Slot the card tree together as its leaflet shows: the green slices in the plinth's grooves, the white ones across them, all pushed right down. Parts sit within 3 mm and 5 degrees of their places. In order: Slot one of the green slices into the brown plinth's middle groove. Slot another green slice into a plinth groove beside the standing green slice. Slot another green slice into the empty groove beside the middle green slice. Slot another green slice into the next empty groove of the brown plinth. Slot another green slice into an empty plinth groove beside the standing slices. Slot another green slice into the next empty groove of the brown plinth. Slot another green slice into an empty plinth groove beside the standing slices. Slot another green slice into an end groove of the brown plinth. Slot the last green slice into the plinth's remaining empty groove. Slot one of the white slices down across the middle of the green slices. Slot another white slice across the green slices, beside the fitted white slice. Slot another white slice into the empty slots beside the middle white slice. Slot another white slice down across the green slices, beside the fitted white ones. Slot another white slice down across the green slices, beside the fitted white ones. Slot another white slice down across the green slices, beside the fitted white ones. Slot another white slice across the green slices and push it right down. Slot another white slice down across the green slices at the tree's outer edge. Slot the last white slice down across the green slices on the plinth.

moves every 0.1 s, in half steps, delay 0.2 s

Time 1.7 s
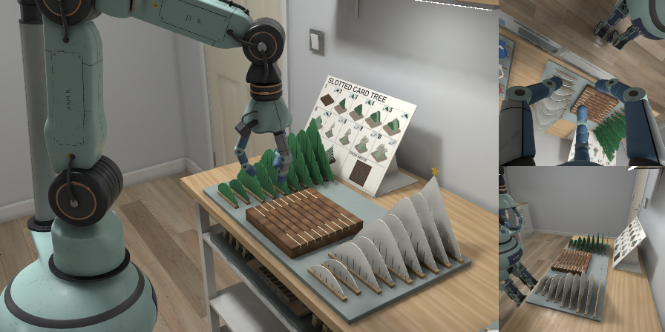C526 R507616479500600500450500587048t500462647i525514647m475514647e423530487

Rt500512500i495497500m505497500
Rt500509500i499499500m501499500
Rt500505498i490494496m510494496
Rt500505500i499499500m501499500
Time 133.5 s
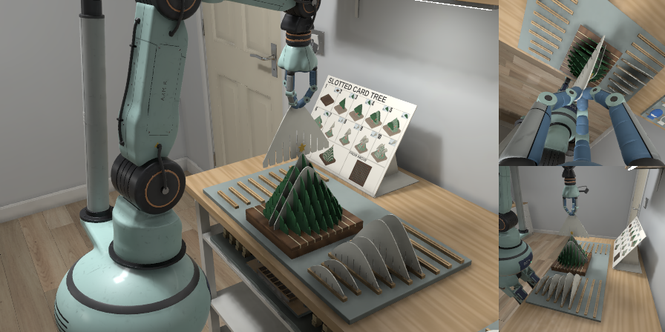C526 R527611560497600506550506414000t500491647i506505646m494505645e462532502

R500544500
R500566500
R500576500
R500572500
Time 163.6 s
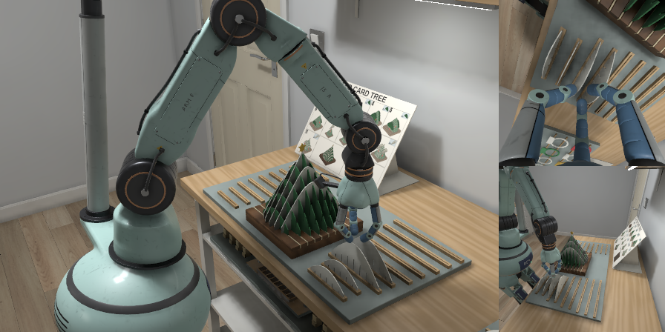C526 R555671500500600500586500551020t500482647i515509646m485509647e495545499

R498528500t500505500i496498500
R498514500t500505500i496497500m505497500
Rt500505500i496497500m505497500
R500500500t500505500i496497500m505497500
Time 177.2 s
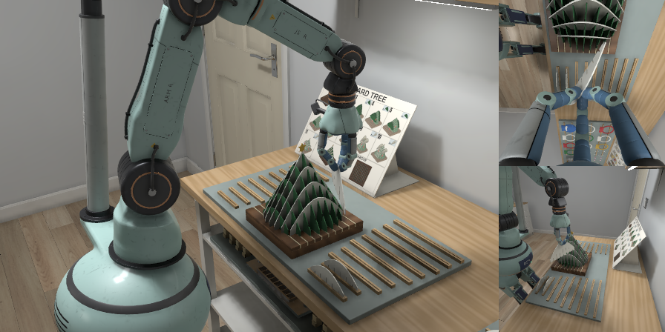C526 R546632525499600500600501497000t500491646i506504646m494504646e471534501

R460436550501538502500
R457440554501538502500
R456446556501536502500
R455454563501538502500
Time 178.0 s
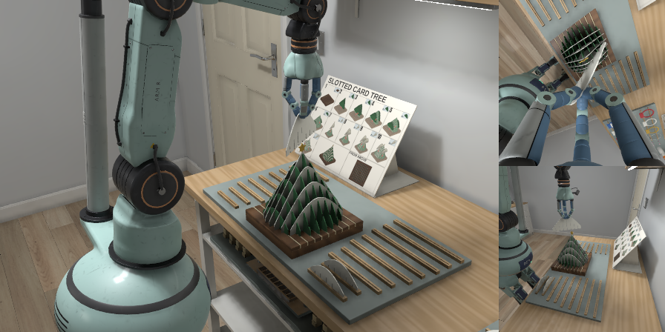C526 R526611551497600502582503444000t500491646i506504646m494504646e460531499

R480578561503536503500
R486592552501536502500
R492596541502532500500
R498584528502524500500
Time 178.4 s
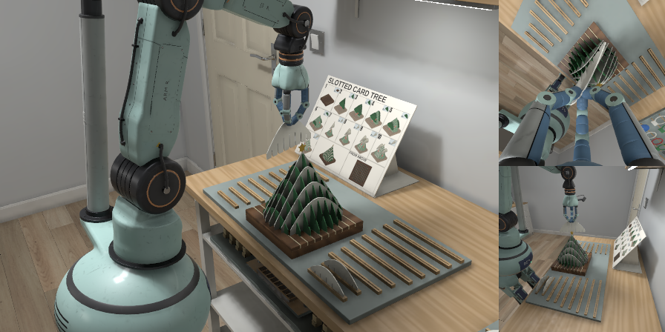C526 R521627565497600504564505423000t500491646i506504646m494504646e465533506

R500568518502518500500
R500552508502512500500
R499536504502508499500
R500520500
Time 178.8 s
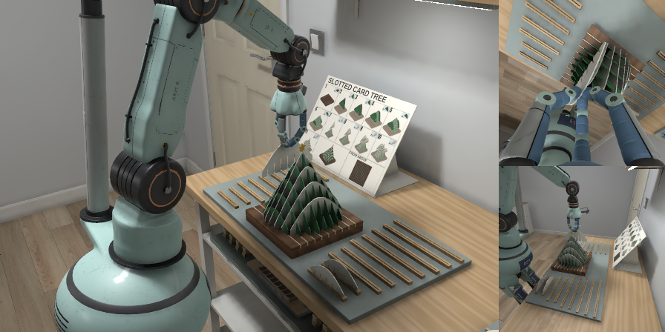C526 R521642570497600505552506415000t500491646i506504646m494504646e471536512

R500506500
hold
hold
R501506494
R502514490
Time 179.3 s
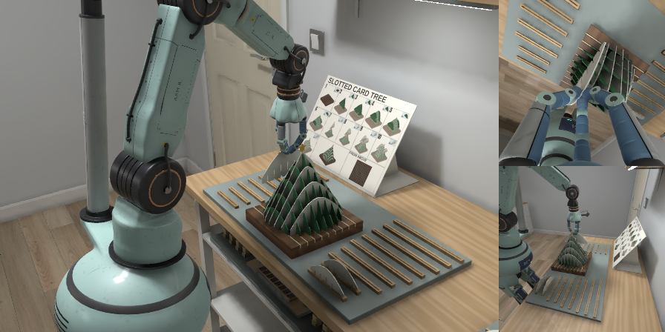C526 R521645570498600506551506414000t500491646i506504646m494504646e472537513

R502520492
R500524498
R500542500
R498560500
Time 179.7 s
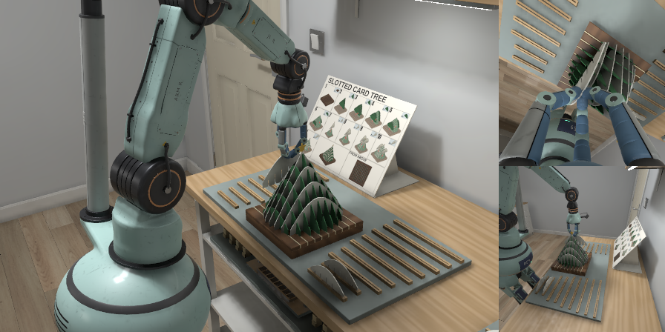C526 R521649569498600506551506414000t500491646i506504646m494504646e473537514

R500552500
R500532500
hold
hold
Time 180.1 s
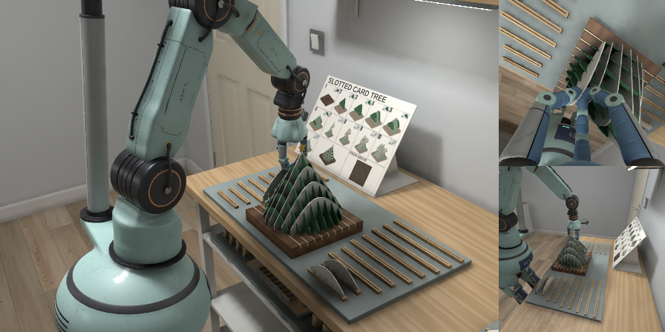C526 R521659569497600506551506414000t500491646i505504646m495504646e477540518

R500500500
hold
hold
R501500502492500500500
R503500507484500500500
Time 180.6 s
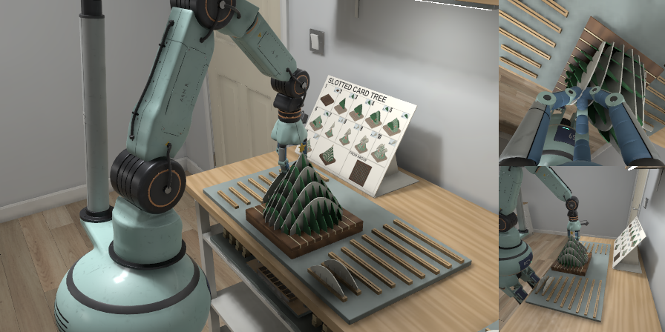C526 R521660569498600506551506414000t500491646i506504646m494504646e477540518

R500502508479498495500
R499502504478500489500
R498502501484500490500
R500502502489500493500t500506497i493495496m507495496
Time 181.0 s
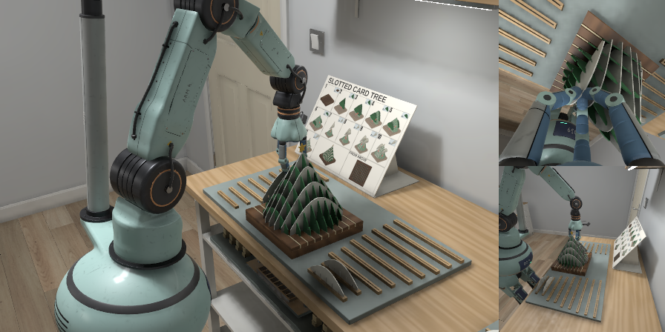C526 R521660569501600492551492414000t500491646i505504646m494504646e478542523

Rt500502499i497498499m503498499
R500500500499500498500t500499500i501500500m499500500
Rt500497500i503501500m497501500
R500500500t500495500i505502500m495503500
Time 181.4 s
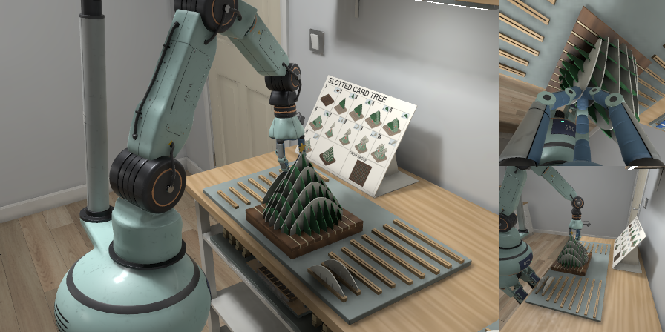C526 R521660570505599487551486415001t500489647i506505646m494504646e478543524

Rt500495500i505503500m494503500
Ri505502500
Rt500499500
hold
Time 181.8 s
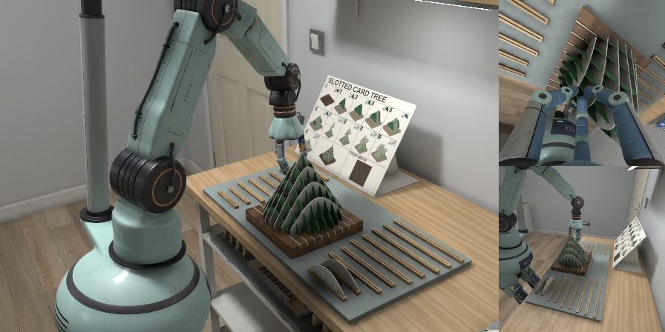C526 R521660570505599487551486415013t500484647i511507646m489507646e478543524

Rm499500500
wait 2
R495510505490500491500
R490520510480500481500
R491522514476498480500
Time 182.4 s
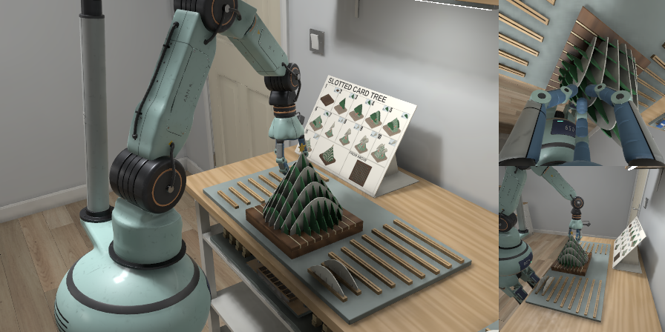C526 R521661570507598484550483415015t500484647i513508646m487508647e478544526

R493520513477500482500
R496518507486500491500
R497516503
R500508500
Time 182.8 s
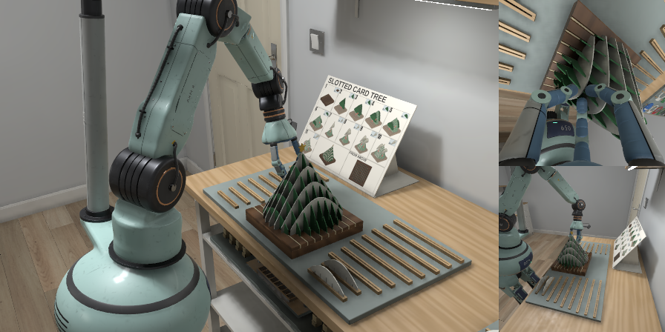C526 R520665572519593469547464420015t500484647i513508646m487508647e478548535

R500504500
R500492500i501500501
R499474498t500498500i503501501m498500501
R493450488502490500500m498501500
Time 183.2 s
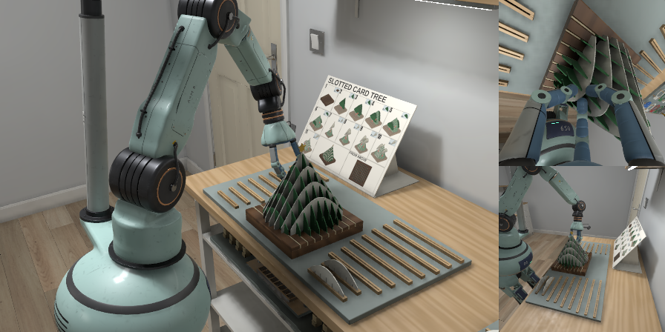C526 R520665572519593469547464420015t500484647i513508646m487508646e477548535

R485432478503480503500
R471432456505472503500
R463444436507468506500
R465462422506466508500
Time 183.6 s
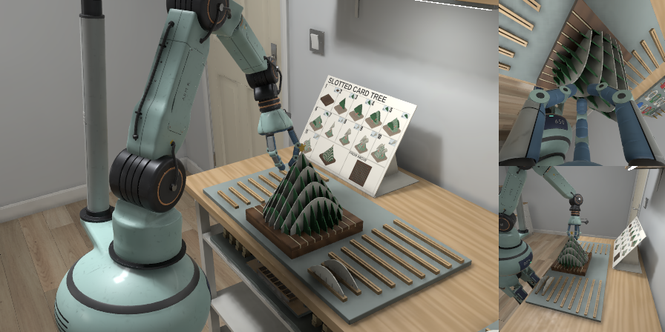C526 R516652567521594474558467426020t500482647i516509647m485509646e471540523

R471478419504464507500
R484492420503466507500
R493500422503466507500
R503506425504466507500
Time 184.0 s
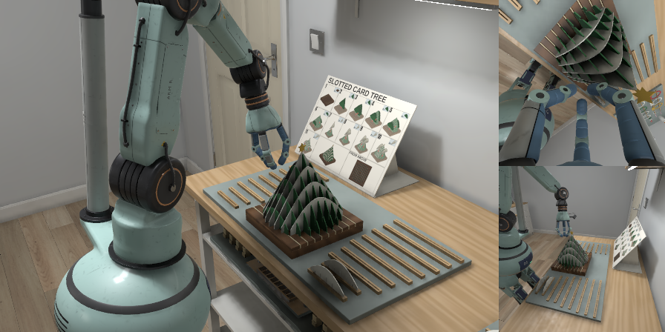C526 R510647550522596484577473443020t500482647i516509647m485509646e460532503

R511510427504466507500
R517514428502464509500
R522518433500464508500
R527520436501464506500
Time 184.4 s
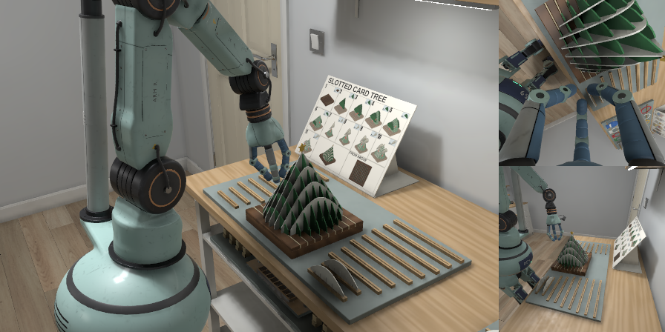C526 R512649534520598493591479465020t500482647i516509647m485509646e453530494

R529520437500464508500
R531522437500464508500
R533524438500464508500
R535524438498464508500
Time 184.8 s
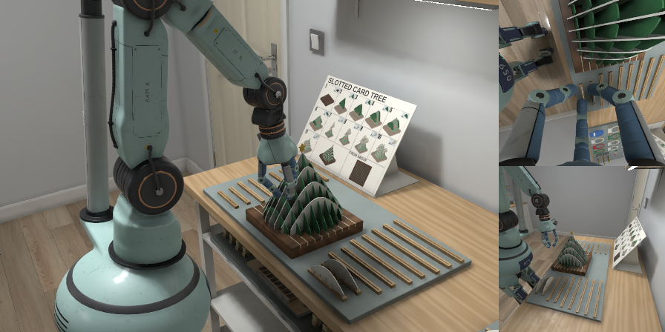C526 R518654520515599499598485490020t500482647i516509647m485509646e453530495

R537526439498464508500
R541528438498462508500
R543532436496462507500
R545540437496464507500
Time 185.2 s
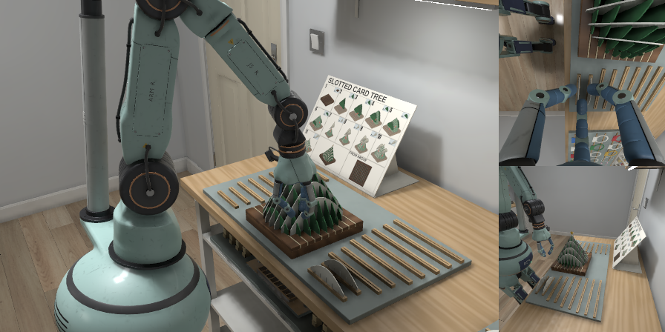C526 R526660506508600502598492517020t500482647i516509647m485509646e464532498

R545546440497466505500
R538554449495468505500
R529558462495472505500
R518554477497480503500
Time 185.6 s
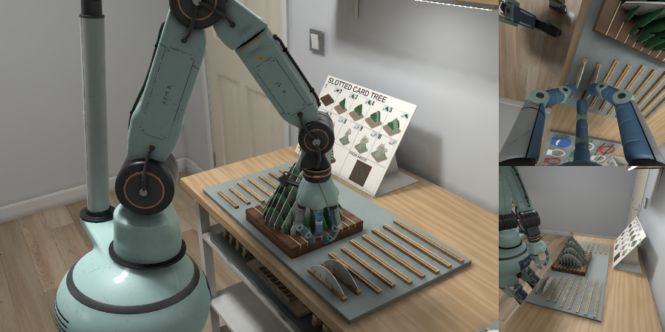C526 R535670493502600501591498541020t500482647i516509647m485509646e482538496

R509540490498488501500
R502522499498494500500
hold
hold
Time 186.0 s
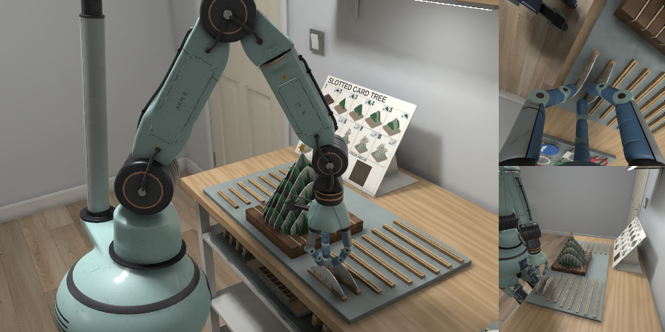C526 R538678490500600500586500551020t500482647i516509647m485509646e491543495

R500500500
R500504500
R500516500
R500526500t500506500i495497500m504498500
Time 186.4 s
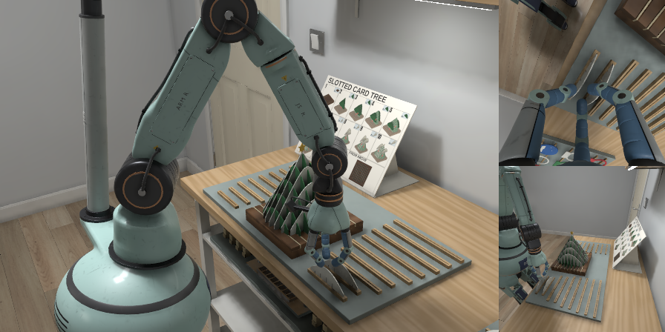C526 R538679490500600500586500551020t500482647i516509647m485509646e492543496

R500530500
R498528500t500506500i494497499m504497500
R498516500t500506500i494497499m504497500
R500506500t500506500i495497500m504497500
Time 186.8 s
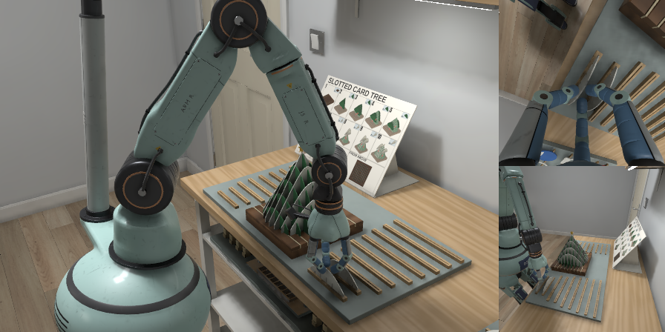C526 R538685490500600500586500551010t500488647i511507647m488507647e497546496

Rt500506500i495497500m505498500
Rt500500499i495496499m500500499
Rt500504497i496497497m503497497
Rt500508495i493494494m507494495
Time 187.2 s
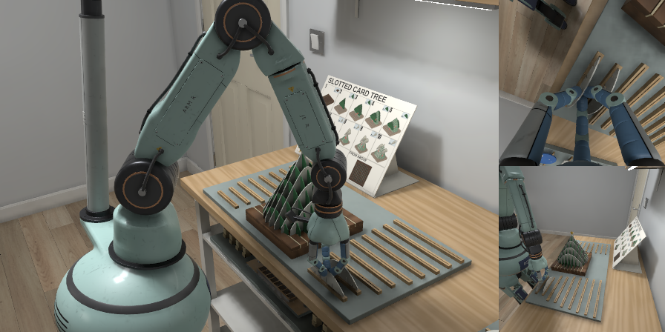C526 R538685490500600500586500551004t500491648i508506648m491506647e497546496

Rt500512495i490493493m511493494
R500496500t500511495i490493493
R500484500500498500500
R500468500502494500500
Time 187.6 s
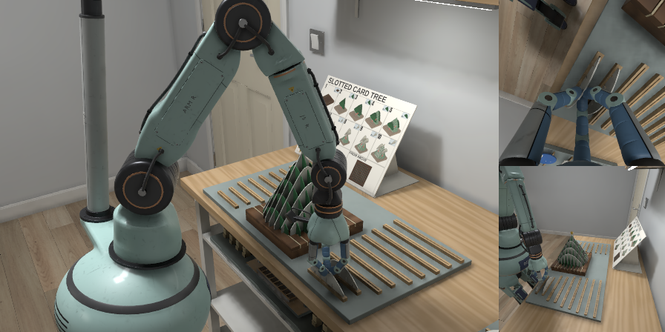C526 R537685490500600500586500551000t500492647i506505646m493505646e497546496

R501452504502486499500
R502442509503476497500i493492495m507493495
R500442516503468497500
R501446521503464497500
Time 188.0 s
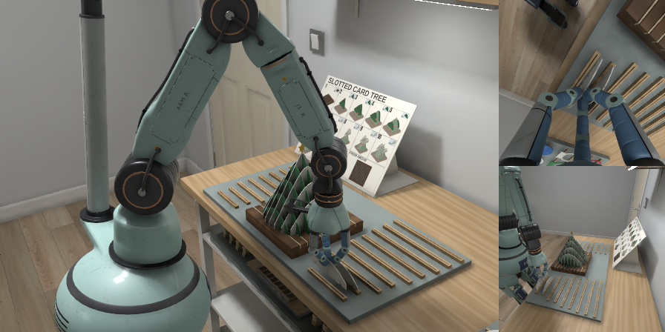C526 R538676491501600501580498560000t500492647i504505645m494505645e489541496

R502452525503464495500i491493494m508494495
R504454528505464495500
R503460530505464497500i492493494
R505464532505464497500
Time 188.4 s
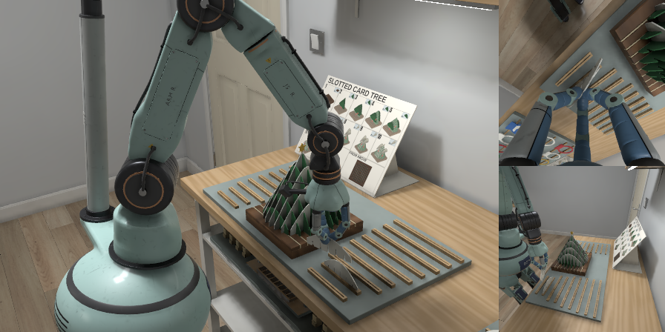C526 R538665496504600505561494579000t500492647i505505646m494505645e479536496

R505466532505464497500
R503468533505464497500
R502470535506464499500
R504474536506466499500
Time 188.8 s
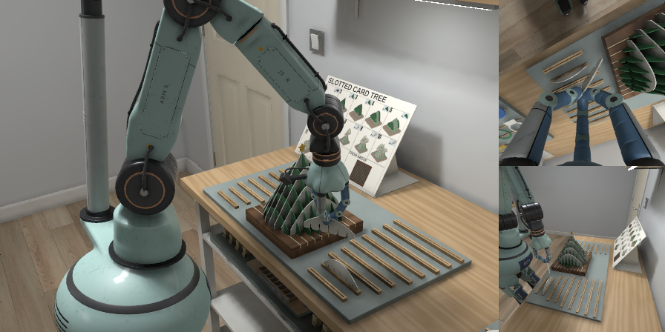C526 R539657504505599509537490592000t500492647i505505646m494505645e473534497

R504476536506466499500
R504478538506464499500
R503482542506464499500
R502486544506464499500
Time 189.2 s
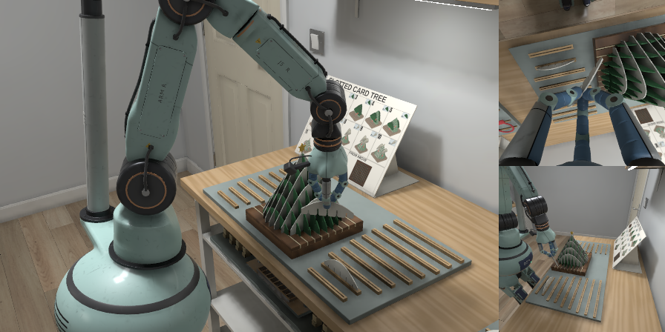C526 R540651512502599514511486598000t500492647i505505645m494505645e472534498

R504492546506464499500
R503500548506464499500
R503508550506466501500
R503514548506466501500
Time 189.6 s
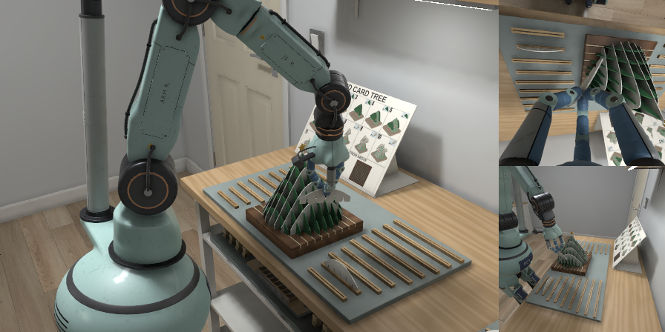C526 R540649522498598518483482597000t500492647i505505645m494505646e474535500

R504520544506470501500
R504524538506474501500
R501528529504478501500
R501530521504480501500
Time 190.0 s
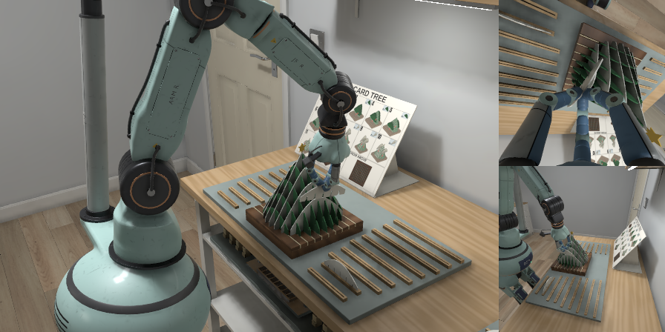C526 R541654532492598521462478590000t500492647i505505645m494505646e480538503

R501528513504484501500
R501524506502490500500
R500516502500494500500
hold
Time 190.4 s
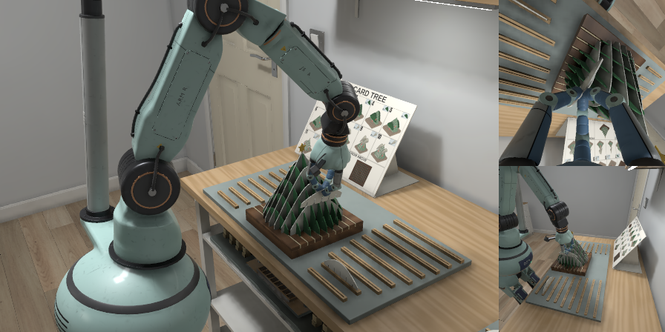C526 R541660535489597521452476584000t500492647i505505645m494505646e486541505

hold
hold
R500506500
R500514500500498500500
R500518500
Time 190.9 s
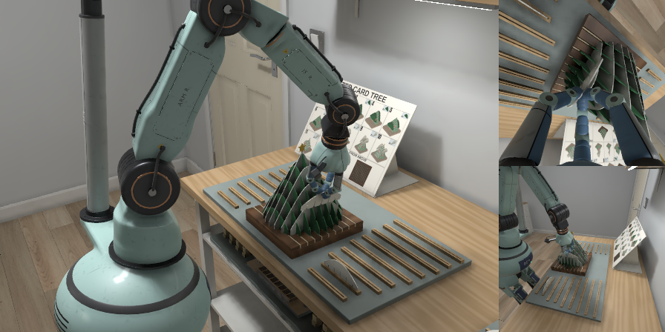C526 R541661535489597521450476584000t500492647i504505645m494505645e487541505

R500522500500498500500
R500530500
R500538500
R500534500
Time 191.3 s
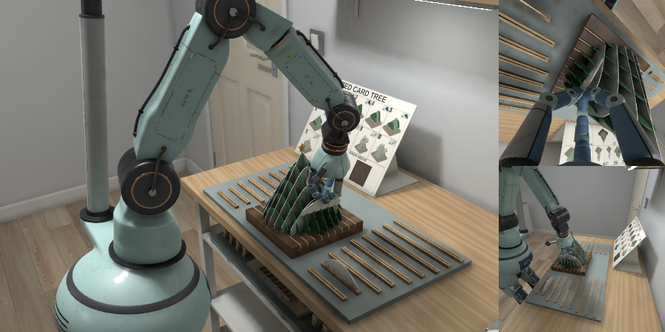C526 R541666535488597521449476583000t500492647i504505645m494505645e490543506

R500524500
R500512500
hold
hold
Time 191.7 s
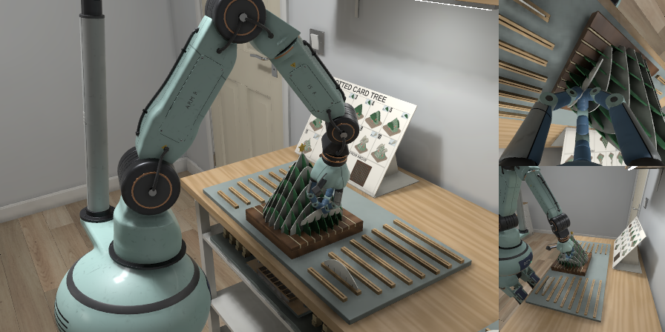C526 R541672535488597521449476583000t500492647i504505645m494505645e493545508

Rt500508496i494494496m506495496
Rt500503499i498498499m502498499
Rt500499500i501501500m499501500
Rt500497500i503502500m497502500
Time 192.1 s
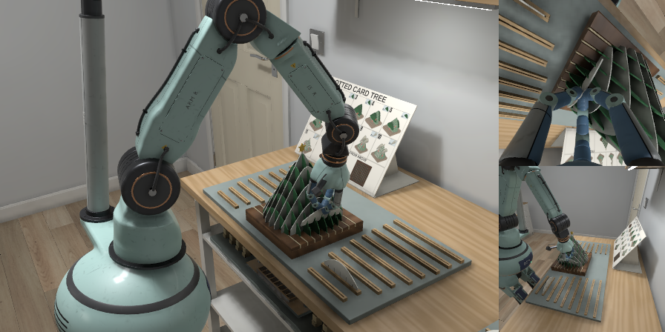C526 R541672535488597521449476583000t500492647i505505646m494505646e493545508

Rt500495500i504502500m496502500
Rt500493499i505502500m496502500
Rt500495499i505501500m496501500
Ri504500501m497500501
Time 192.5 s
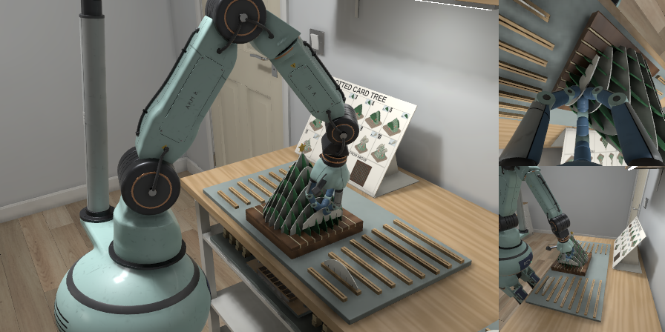C526 R541672535488597521449476583009t500486647i508508646m490507646e493545508

Rt500500499i503500501
Rt500501500
Rm499500500
Ri501500500
hold
R500500500502500500500
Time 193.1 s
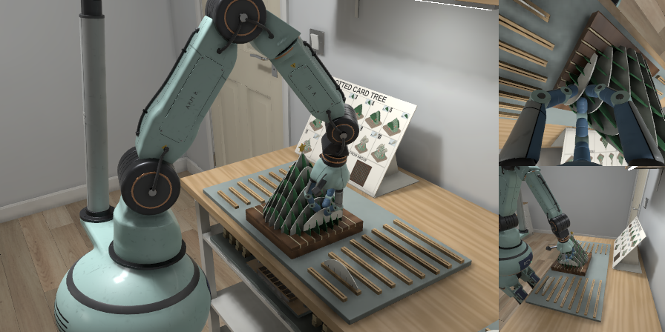C526 R541672535488597521449476583014t500485646i513508647m487507646e493545508

R500498498503500503500
R500496498507502506500
R502494499509502506500
R503492497511500507500
R503492497511500507500
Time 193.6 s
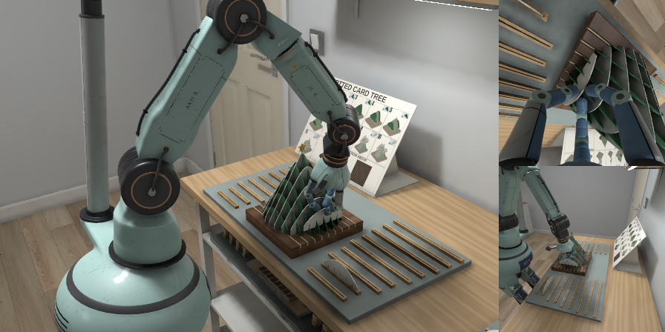C526 R541671535486596524451472582015t500485646i513508647m487508646e494546506

R503494497509502506500
R503498495509502506500
R506500491509500504500
R509502488509500504500
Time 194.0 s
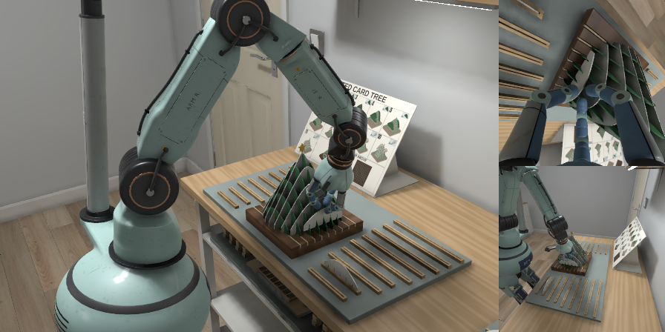C526 R541669535481593531453464580015t500485646i513508647m487508646e496547505

R507502487509500506500
R507502487509500506500
R507500489509500506500
R507500489509500504500
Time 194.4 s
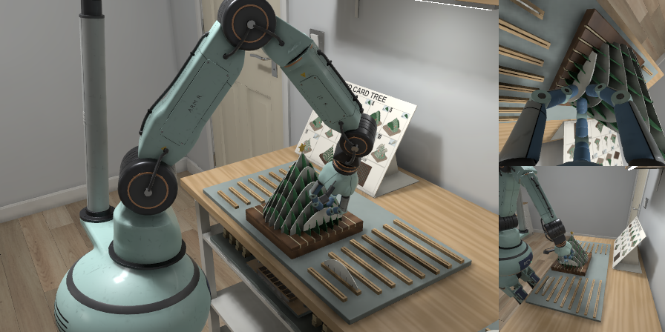C526 R543670532478590538454456577015t500485646i513508647m487508646e500549502

R506504491507500504500
R503518495505500503500
R500532498
R500538500
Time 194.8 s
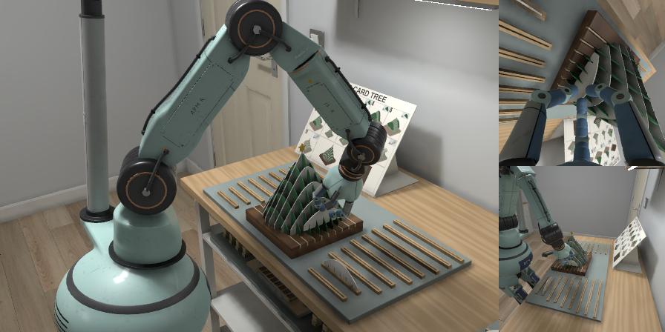C526 R544670530475587543456450575015t500485646i513508647m487508646e503551501

R500536500
R497520503
R494506509
R493500511
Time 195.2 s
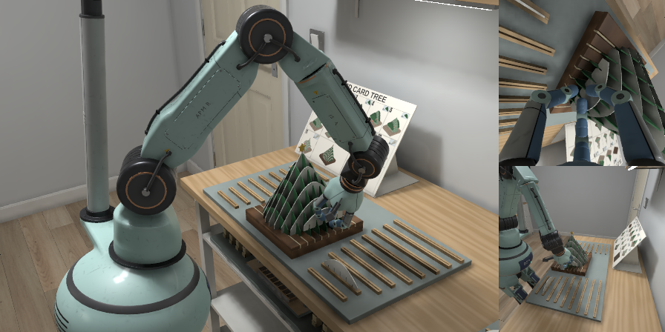C526 R544678530474586544456449574015t500485646i513508647m487508646e507555501

R493500511
hold
hold
R500490498496500499500
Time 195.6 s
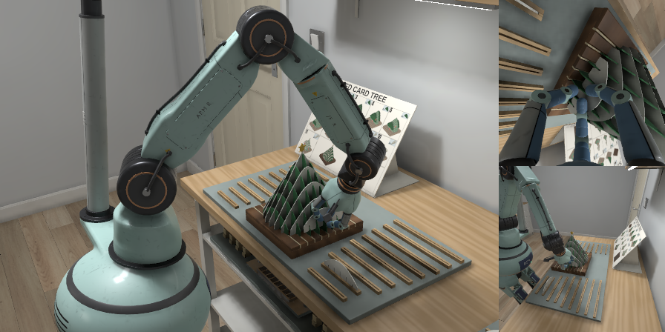C526 R543678533474586544456449574015t500485646i513508646m487507646e507555502

R500480498493500496500
R500478498493500494500
R503480497493500494500
R503488497
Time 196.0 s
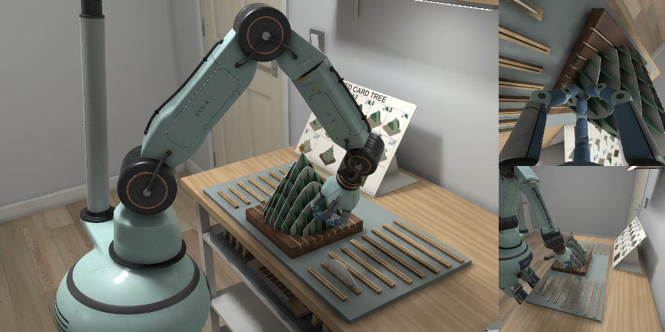C526 R543675532476588541455453576015t500485646i513508646m487507646e503552502

R500496500
hold
hold
R497500505494500499500
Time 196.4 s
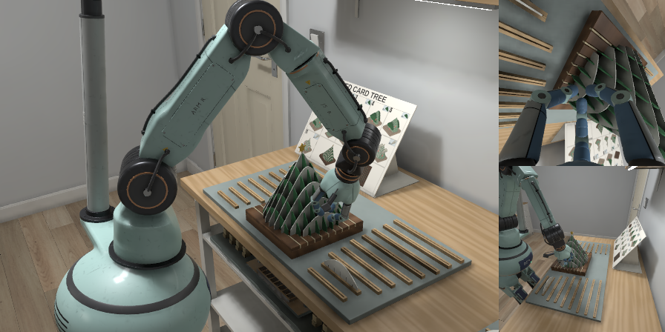C526 R543673532478590539454455577015t500485646i513508646m487507646e502550503

R493500511491500496500
R491502514489500493500
R491502514489500493500
R496506507
